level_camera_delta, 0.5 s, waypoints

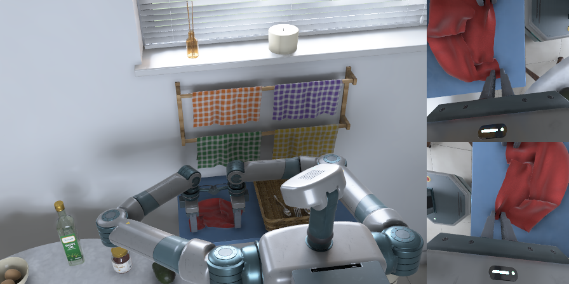R 30 1351 1328, 0 100 0, -10 0 100, 16. L -141 1351 1314, 0 100 1, 10 1 -100, 14. Base. Camera 1364, -3 58 81, 100 5 0

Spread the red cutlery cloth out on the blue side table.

R500502502500500500491 L499502502500500500493 B500500500
